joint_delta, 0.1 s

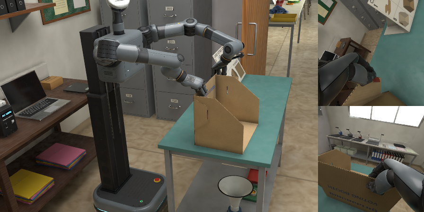R joints 100 76 -102 117 -123 33 -80, 548 -69 260, 12 47 -88, 99 -8 9, 0, tips 17 39 123, 24 52 125, 6 52 124, -13 53 121. L joints 85 56 -94 64 -70 103 -13, 557 247 207, 6 -23 -97, 85 -50 17, 0, tips 25 -49 120, 24 -58 127, 6 -49 123, -13 -49 121. Torso joints 687. Base. Camera 1085 -1610 937, -41 81 -41, 90 43 -7

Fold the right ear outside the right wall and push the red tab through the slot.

R489486498491491499509500t505533482i498479489m500488494r500495498 L497495499479499502478512t493518503i501493498m500487502r499487500 B500500500
